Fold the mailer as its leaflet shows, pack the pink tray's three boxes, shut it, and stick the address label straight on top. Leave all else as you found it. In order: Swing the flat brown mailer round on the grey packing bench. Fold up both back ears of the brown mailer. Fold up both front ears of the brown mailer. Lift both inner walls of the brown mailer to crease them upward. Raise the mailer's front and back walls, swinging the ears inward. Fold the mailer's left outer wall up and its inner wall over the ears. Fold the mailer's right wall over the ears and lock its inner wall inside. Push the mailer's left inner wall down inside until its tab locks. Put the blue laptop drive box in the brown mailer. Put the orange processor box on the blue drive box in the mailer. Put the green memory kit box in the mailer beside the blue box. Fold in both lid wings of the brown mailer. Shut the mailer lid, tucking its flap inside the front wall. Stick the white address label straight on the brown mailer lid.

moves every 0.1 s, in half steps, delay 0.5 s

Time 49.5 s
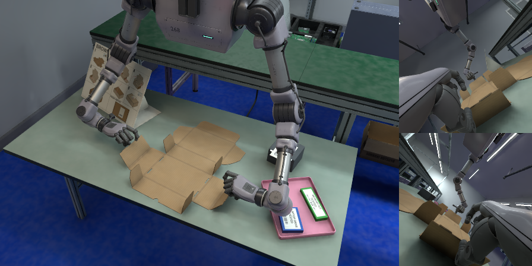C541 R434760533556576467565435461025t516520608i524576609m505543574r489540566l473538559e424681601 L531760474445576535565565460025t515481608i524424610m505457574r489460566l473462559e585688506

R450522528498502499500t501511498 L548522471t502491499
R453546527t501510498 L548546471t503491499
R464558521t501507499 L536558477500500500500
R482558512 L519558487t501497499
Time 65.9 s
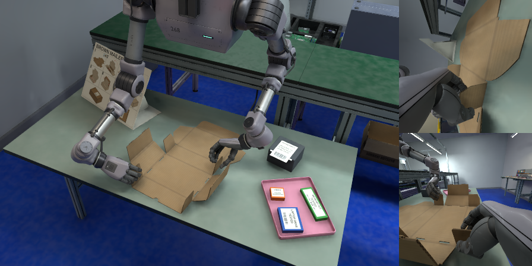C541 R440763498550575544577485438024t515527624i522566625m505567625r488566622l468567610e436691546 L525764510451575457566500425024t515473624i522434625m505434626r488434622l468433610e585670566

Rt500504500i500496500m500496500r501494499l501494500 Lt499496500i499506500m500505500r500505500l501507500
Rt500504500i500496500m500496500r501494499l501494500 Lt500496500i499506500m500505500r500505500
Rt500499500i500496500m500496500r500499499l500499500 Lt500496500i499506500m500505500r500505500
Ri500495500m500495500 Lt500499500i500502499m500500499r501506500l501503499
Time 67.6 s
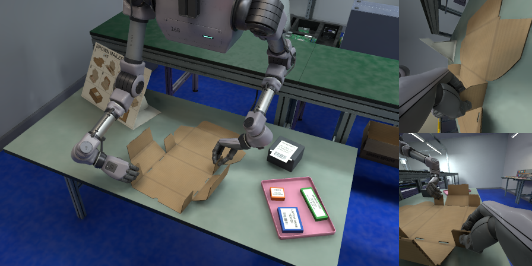C541 R441763498550575544577485438000t515539623i521551624m505553625r489555621l470555609e436691546 L525764510450575457566500425000t515459623i521445626m505449624r489452622l471451609e585670566

R503496503487498505500l499499500 L498498499502500496500m500509495r500504498
R507494510474494510500 L499498497507500494500
R509492515465490515500 L497498497510500493500
R512492516458488516500 L496496494511500494500
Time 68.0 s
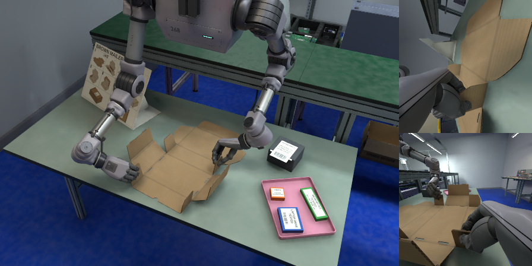C541 R441763498550575544577485438000t515539623i521551624m505553625r489555621l470555609e436691546 L525764511450575457566500425000t515459623i521445626m505449624r489452622l471451609e584670566

R512494516459484515500 L496494494512500492500
R513494519464480513500r500498499 L496496494513500490500
R513496519466482513500 L495496491515500491500
R516498522467486516500 L494494489520500489500
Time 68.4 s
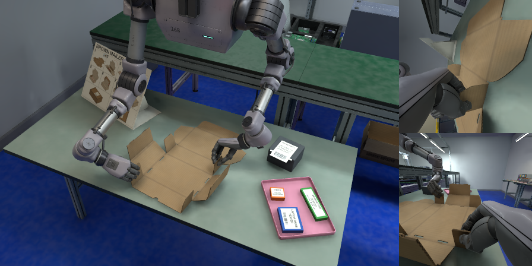C541 R441762499544583535580482443000t515540623i521551624m505553625r489554621l470555609e440694554 L525764511453578459566501425000t515459623i521445626m505449624r489453622l471451609e583671566

R518502523470490518500 L491492485529502484500
R518502523471494516500i498480490m500494496r500501501 L485492480535502480500
R516504522477498514500 L481494474539500480500i498520490r500505497
R517508525482498512500 L481498474541500481500
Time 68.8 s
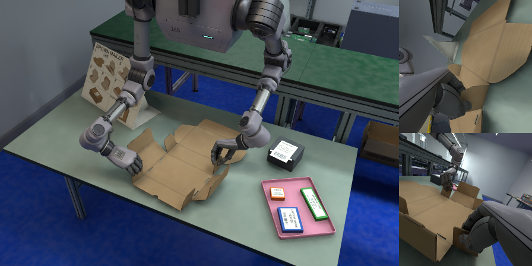C541 R443761502530594513589477461000t516540623i521552625m505551624r489551619l470555609e447695566 L524763509457584467566504425000t515459623i521446626m505449624r489453622l471451609e580673565

R518512523485498509500 L482500472540500483500
R517520525491500505500t502530485m500495498r500499500 L480502471540500485500
R517526525 L480508471541500487500
R516532522t503531483i498481491m500495497 L482512472538498493500
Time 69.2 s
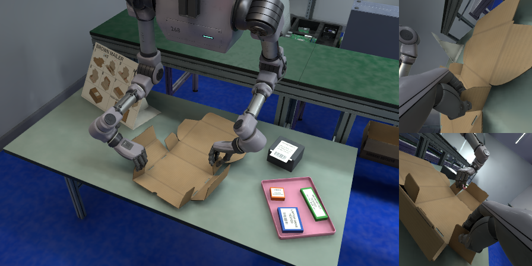C541 R446761505520598495593480470000t517540623i521553625m505549624r489551619l470555609e453694575 L523762507466593483566511426000t515460623i521447625m505449624r489452622l471451609e575679560

R516540522 L483518473533496495500
R515544522505500498500 L483522473529498493500t504471485m500511494r501508496
R509546519t502525486r500499500 L482526477525498493500
R505544513505500498500 L483530479518498493500t503473487i498521490
